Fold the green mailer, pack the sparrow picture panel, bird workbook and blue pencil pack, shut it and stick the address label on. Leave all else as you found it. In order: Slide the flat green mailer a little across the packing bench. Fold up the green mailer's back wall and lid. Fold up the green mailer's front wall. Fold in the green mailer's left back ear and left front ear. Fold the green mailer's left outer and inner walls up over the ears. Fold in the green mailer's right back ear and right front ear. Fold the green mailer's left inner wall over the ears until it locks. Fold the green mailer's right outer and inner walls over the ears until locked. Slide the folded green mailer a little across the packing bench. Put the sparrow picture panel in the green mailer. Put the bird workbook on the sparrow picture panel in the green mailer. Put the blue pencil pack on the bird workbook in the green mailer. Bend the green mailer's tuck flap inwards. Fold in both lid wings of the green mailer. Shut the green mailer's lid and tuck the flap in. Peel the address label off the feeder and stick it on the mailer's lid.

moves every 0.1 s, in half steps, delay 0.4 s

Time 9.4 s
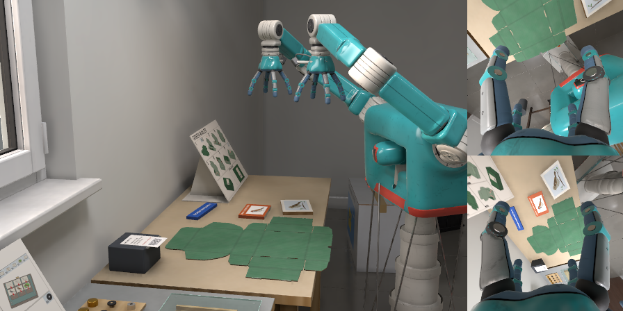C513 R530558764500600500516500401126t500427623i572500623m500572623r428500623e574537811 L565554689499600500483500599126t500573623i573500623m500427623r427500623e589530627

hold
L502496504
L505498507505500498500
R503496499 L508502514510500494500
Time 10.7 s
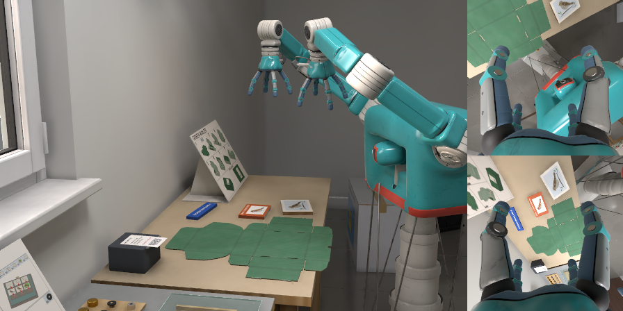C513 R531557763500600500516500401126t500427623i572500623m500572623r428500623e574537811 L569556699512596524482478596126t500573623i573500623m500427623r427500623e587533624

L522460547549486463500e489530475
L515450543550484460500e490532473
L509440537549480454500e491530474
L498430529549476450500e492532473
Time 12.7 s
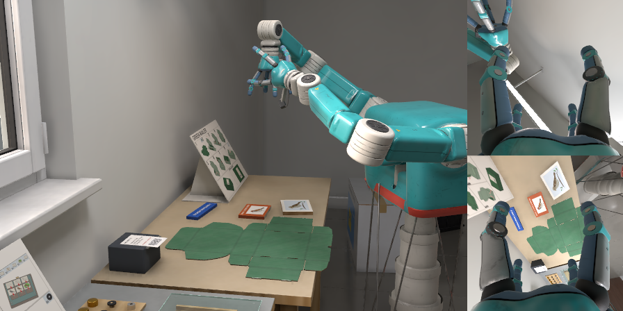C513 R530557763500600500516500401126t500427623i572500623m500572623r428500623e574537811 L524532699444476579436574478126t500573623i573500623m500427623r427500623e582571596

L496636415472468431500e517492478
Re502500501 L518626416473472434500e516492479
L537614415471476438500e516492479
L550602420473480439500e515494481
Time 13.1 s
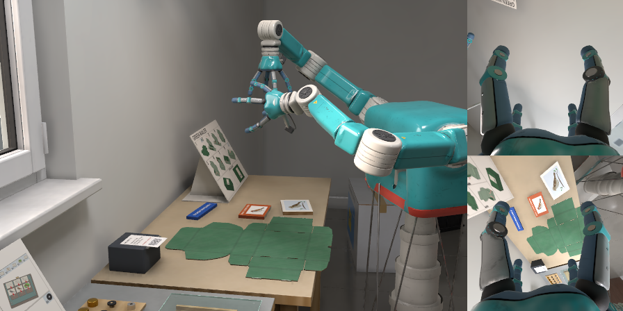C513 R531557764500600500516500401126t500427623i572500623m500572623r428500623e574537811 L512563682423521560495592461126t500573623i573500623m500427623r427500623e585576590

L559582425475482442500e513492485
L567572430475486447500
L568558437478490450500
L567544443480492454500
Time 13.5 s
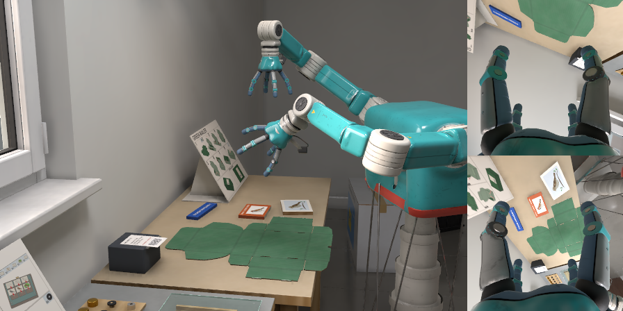C513 R530558764501600500516500401126t500427623i572500623m500572623r428500623e574537811 L517592663435567535545572447126t500573623i573500623m500427623r427500623e589575585

L564532449483494458500
L559524457484496463500
L552516465487498470500
L545510470490498473500
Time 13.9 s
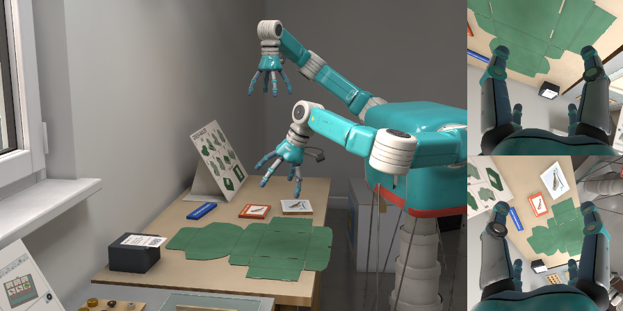C513 R530557763501600500516500401126t500427623i572500623m500572623r428500623e574537810 L531608647465592516573538443126t500573623i573500623m500427623r427500623e592574582

L536506477491498479500
L525502484493500484500
L517500491496500491500
L509498496
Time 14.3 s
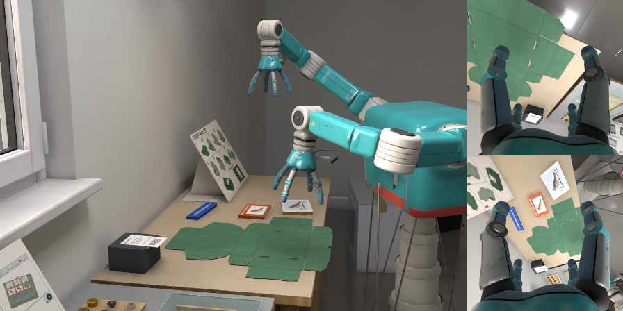C513 R530557763501600500516500401126t500427623i572500623m500572623r428500623e574537810 L544614638489599504581511442126t500573623i573500623m500427623r427500623e595573580

hold
hold
hold
hold
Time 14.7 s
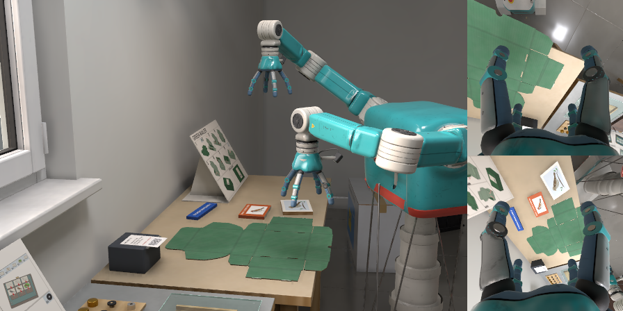C513 R530557764501600500516500401126t500427623i572500623m500572623r428500623e574537810 L549615634500600500582500443126t500573623i573500623m500427623r427500623e595572579

hold
L502494501
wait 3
R503542479499518502500t500508500i492500500m500492500r508500500e504498505 Lt500492500i491500500m500508500r509500500
R504586456499534502500t500512500i488500500m500488500r512500500e499506506 L504498500501500498500t500488500i488500500m500512500r512500500
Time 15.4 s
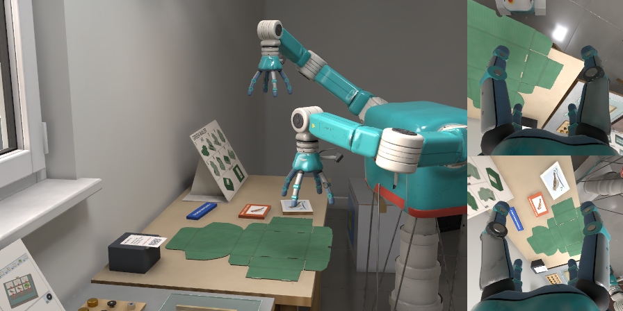C513 R530557763501600500516500401126t500427623i572500623m500572623r428500623e574537810 L549615634500600500582500443126t500573623i573500623m500427623r427500623e595572579

R506600448500540500500t500511500i489500500m500489500r511500500e487518502 Lt500489500i489500500m500511500r511500500
R504600449498540499500t500509499i490500499m500490499r510500499e481520494 Lt500491499i490500499m500510499r510500499
R504600449498540499500t500506500i490500500m500490500r510500500 Lt500494500i489500500m500511500r511500500
R505598447499542502500t500505500i489500500m500489500r511500500 Lt500495500i489500500m500511500r511500500
R505598447499542502500t500505500i488500500m500488500r512500500 Lt500495500i488500500m500512500r512500500
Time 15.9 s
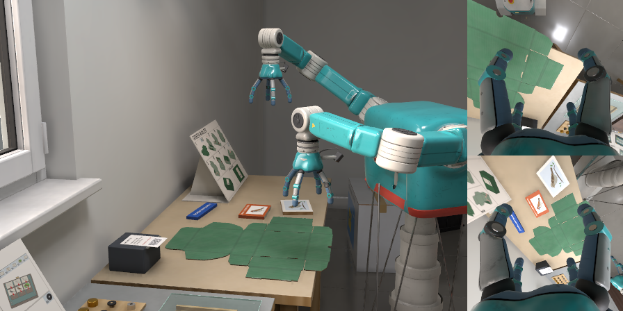C513 R531567759500600500504500400118t500434624i565500624m500565624r435500624e574538811 L549615634500600500582500443118t500566624i565500624m500434624r435500624e595572579

R504600449498540499500t500506500i489500500m500489500r511500500 L503496499t500494500i488500500m500512500r512500500
R504598449498540499500t500508500i489500500m500489500r511500500 Lt500492500i488500500m500512500r512500500
R504590452499538502500t500508500i488500500m500488500r512500500 Lt500491500i488500500m500512500r512500500
R505554471499522502500t500509500i488500500m500488500r512500500 Lt500491500i488500500m500512500r512500500
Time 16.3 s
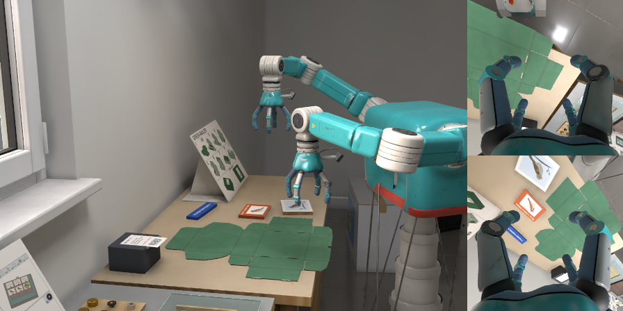C513 R531590747500600500473500404096t500444623i553500623m500553623r447500623e569543809 L549615634500600500582500443096t500556623i553500623m500447623r447500623e596572579

R502516492t500508500i488500500m500488500r512500500 Lt500492500i488500500m500512500r512500500
R502498501500502500500t500511500i487500500m500487500r513500500 Lt500488500i488500500m500512500r512500500
Rt500512500i487500500m500487500r513500500 Lt500488500i487500500m500513500r513500500
Rt500512500i487500500m500487500r513500500 Lt500488500i487500500m500513500r513500500
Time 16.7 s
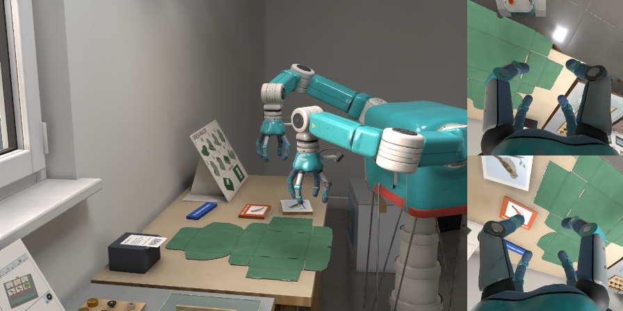C513 R531612736500600500445500416074t500452623i540500623m500540624r460500623e561550801 L549615634500600500582500443074t500548623i539500623m500461623r461500623e596572579

Rt500513499i487500499m500487499r513500499 Lt500487500i487500500m500513500r513500500
Rt500513499i493500499m500493499r507500499 Lt500487500i494500500m500506500r506500500
R503494502t500512500i494500499m500494499r506500499 Lt500487499i494500499m500506499r506500499
R503492502t500511500i497500500m500497500r503500500 Lt500495499i494500498m500506498r506500498
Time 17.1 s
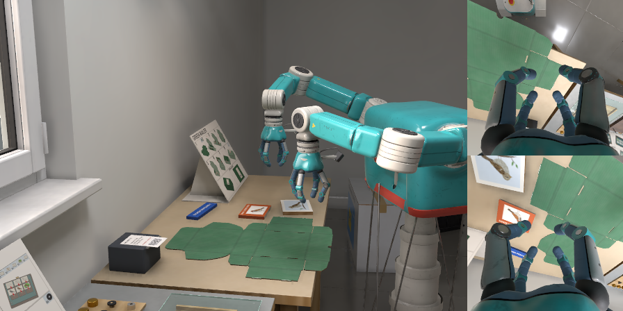C513 R532614735500600500442500418048t500465623i526500624m500526624r474500624e560551800 L550615634500600500582500443047t500535623i526500624m500474624r474500624e596572579

Rt500505498i488500495m500488495r512500495 Lt500490495i481500490m500520490r519500490
Rt500502500i499500500m500499500r501500500 Lt500496500i499500500m500501500r501500500
Rt500505497i493500496m500493496r507500496 Lt500492497i491500495m500509495r509500495
Rt500514493i484500490m500484490r516500490 Lt500503503i506500503m500495503r494500503
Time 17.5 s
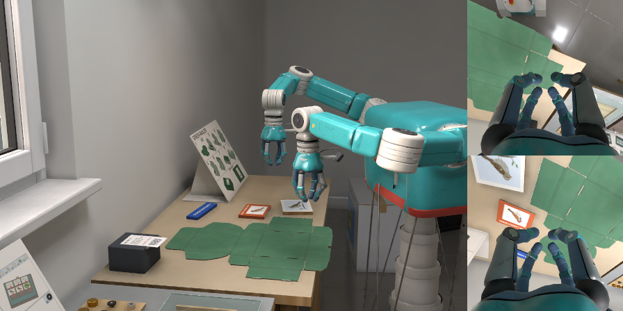C513 R532614735500600500442500418022t500480623i515500623m500515623r485500623e560550801 L550615634500600500582500443021t500519623i515500624m500485624r485500624e596572579

Rt500500501i500500501m500500501r500500501 Lt500500501i499500499m500502499r501500499 B500500499
R503498499t500503499i493500497m500492496r507500497 Lt500494497i490500494m500511493r510500494 B501500494
Rt500495503i505500503m500504502r495500503 Lt500500501i504500502m500497501r496500502 B502500486
Rt500498502i506500502m500505502r494500502 B503500476
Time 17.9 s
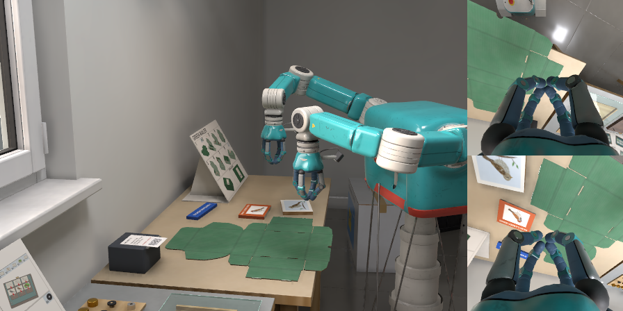C513 R532614735500600500442500418010t500486622i509500621m500509621r491500621e560550801 L550615634500600500582500443007t500512621i508500621m500491621r492500621e596572579

L502496504i506500503r494500503 B504499469
R501496503 B506498463
R499498502 B507496458
R499500502 B507495452
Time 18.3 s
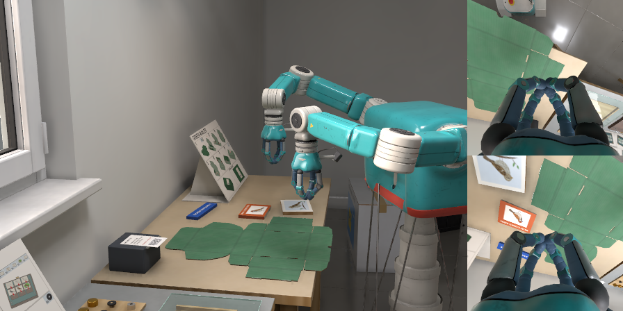C513 R532614736500600500441500419005t500490621i507500621m500508621r493500621e561550802 L548615635500600500581500441004t500510621i507500620m500492621r493500620e593572579

L500498500500502500500 B508493449
B510491446
R499498502 L499498502 B510489444
B510487442
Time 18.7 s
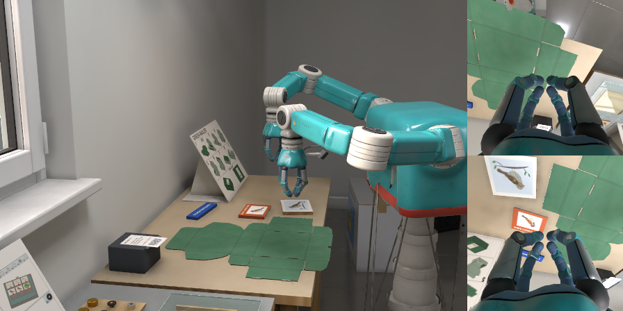C513 R534614749500600500432500427012t500487623i513500623m500513623r487500623e571550810 L538615647500600500574500432011t500513623i512500623m500488623r488500623e576572586

B511484441
B511481443
L499500502 B511479442
B512476441
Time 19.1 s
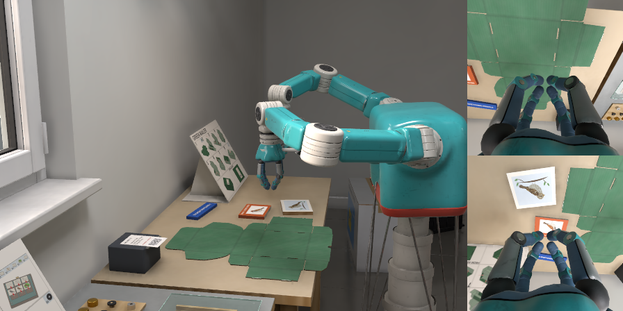C513 R541614769500600500419500442012t500487623i513500623m500513623r487500623e589550822 L524615668501600500558500418012t500513623i512500623m500488623r488500623e550572600

B513473442
R502498501 B513470441
B514467442
B516464444
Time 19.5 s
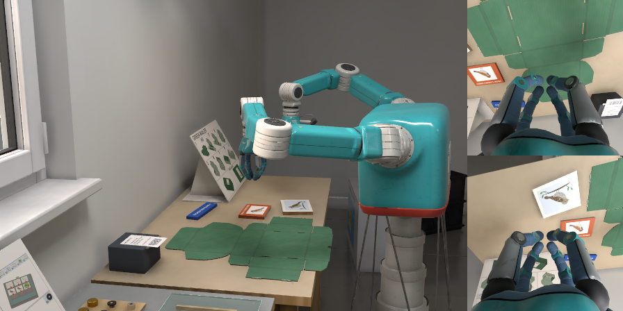C513 R553614791500600500407500463012t500487623i513500623m500513623r487500623e613550830 L513615697501600500536500407012t500513623i512500623m500488623r488500623e521572625

B517462446
B517460448
B517458452
B515456457
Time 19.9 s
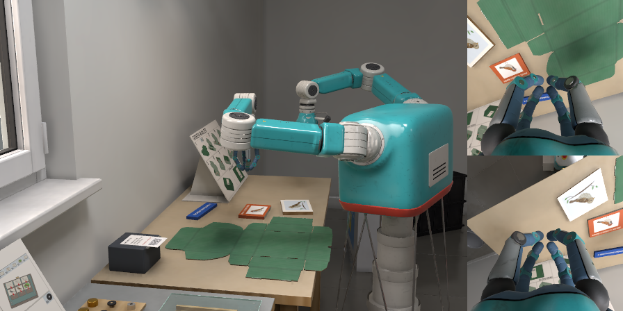C513 R572614808500600500401500487012t500487623i513500623m500513623r487500623e639550832 L510615727501600500513500401012t500513623i512500623m500488623r488500623e500572656

B514454462
B513451469
B511450474
B509448480
